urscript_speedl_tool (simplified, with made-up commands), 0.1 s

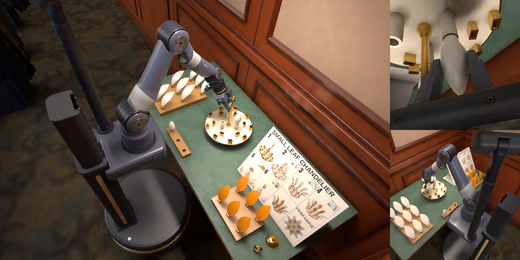R 197 967 943, 47 88 -10, 23 0 97, 33. Base. Camera 1096, 1 78 63, 100 -1 0

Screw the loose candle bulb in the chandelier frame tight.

speedl(in_tool([-0.004, 0.000, 0.004, 0.74, 0.00, 1.38]), a=5)
rq_move(207)
set_base([0.000, 0.000, 0.00])
